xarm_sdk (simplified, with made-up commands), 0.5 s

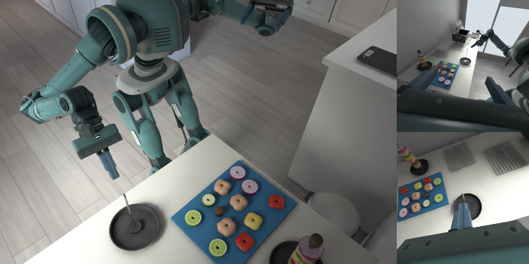R 374 -491 231, 63 -14 -76, -21 -98 0, 0. L 403 98 436, 11 -93 -36, -99 -7 -12, 110. Base. Camera 829 -681 853, -45 52 -72, 75 66 0
right.set_servo_cartesian([373.6, -490.7, 231.0, 179.8, -40.4, -12.2])
right.set_gripper_position(0)
left.set_servo_cartesian([402.9, 98.0, 435.6, -161.8, -67.9, -102.9])
left.set_gripper_position(850)
base.move(0.0, 0.0, 0.0)

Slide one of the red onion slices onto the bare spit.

right.set_servo_cartesian([417.7, -424.5, 207.3, 179.3, -40.7, -16.0])
right.set_gripper_position(451)
left.set_servo_cartesian([403.0, 98.1, 435.3, -161.8, -67.9, -102.8])
